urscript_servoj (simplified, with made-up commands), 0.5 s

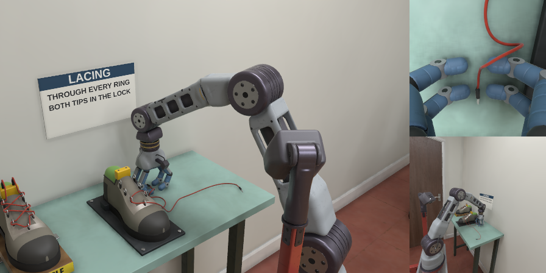R joints -23 25 95 0 62 -75, 824 214 -2, -3 -1 -100, -14 99 -1, 20, tips 18 -18 131, 18 18 131, -18 17 130, -18 -18 130. Torso joints 174. Base. Camera -189 696 697, 76 -51 -41, -55 -84 2
servoj([-0.3995, 0.4304, 1.6660, 0.0003, 1.0812, -1.3121])
rq_move(215)
set_thumb([0.018, -0.018, 0.131])
set_index([0.018, 0.018, 0.131])
set_middle([-0.018, 0.017, 0.130])
set_ring([-0.018, -0.018, 0.130])
set_torso([0.174])
set_base([0.000, 0.000, 0.0000])

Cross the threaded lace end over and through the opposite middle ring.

servoj([-0.3996, 0.4316, 1.6666, 0.0001, 1.0799, -1.3121])
rq_move(238)
set_thumb([0.018, -0.011, 0.131])
set_index([0.018, 0.012, 0.131])
set_middle([-0.018, 0.014, 0.130])
set_ring([-0.018, -0.013, 0.130])
